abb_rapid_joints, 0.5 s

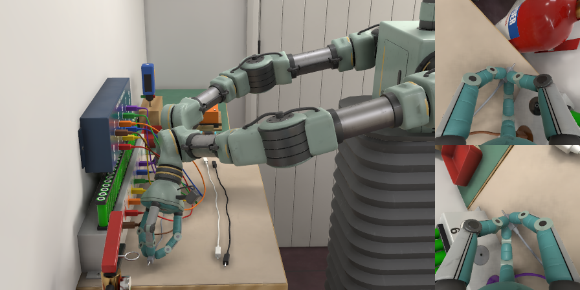R joints 79 5 -101 46 91 -115 -23, 670 -214 34, 20 -64 -74, -22 71 -67, 4, tips 0 -6 143, 13 4 145, -11 4 145. L joints 77 14 -96 54 86 -117 -23, 665 269 33, 19 64 -74, 22 71 67, 5, tips 0 7 143, 12 -4 145, -11 -4 145. Torso joints 419. Base. Camera 549 1194 635, -2 -93 -37, -100 2 0
T_ROB_R: MoveAbsJ [79.4,5.1,-101.4,46.3,91.0,-114.8,-22.6], vmax, fine, tool0;
T_ROB_R: g_MoveTo 4.3;
T_ROB_R: Set_thumb [0.0,-6.0,143.0];
T_ROB_R: Set_index [12.6,4.0,145.3];
T_ROB_R: Set_middle [-10.5,3.8,145.4];
T_ROB_L: MoveAbsJ [77.5,13.8,-95.6,54.4,86.5,-117.0,-22.9], vmax, fine, tool0;
T_ROB_L: g_MoveTo 4.9;
T_ROB_L: Set_thumb [0.0,7.0,143.2];
T_ROB_L: Set_index [12.1,-3.5,145.2];
T_ROB_L: Set_middle [-11.1,-3.9,144.7];
Set_torso [419.2];
Set_base [0.0,0.0,0.0];

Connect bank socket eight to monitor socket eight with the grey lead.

T_ROB_R: MoveAbsJ [81.6,10.5,-104.6,61.6,95.1,-118.6,-13.4], vmax, fine, tool0;
T_ROB_R: g_MoveTo 0.0;
T_ROB_R: Set_thumb [0.0,-1.4,141.4];
T_ROB_R: Set_index [-0.5,-0.5,138.7];
T_ROB_R: Set_middle [1.8,-0.9,138.9];
T_ROB_L: MoveAbsJ [78.2,18.7,-96.7,67.4,89.9,-122.2,-15.7], vmax, fine, tool0;
T_ROB_L: g_MoveTo 0.0;
T_ROB_L: Set_thumb [0.0,3.0,141.3];
T_ROB_L: Set_index [0.0,-0.2,138.7];
T_ROB_L: Set_middle [0.2,0.5,138.6];
Set_torso [417.7];
Set_base [0.2,-0.1,0.0];
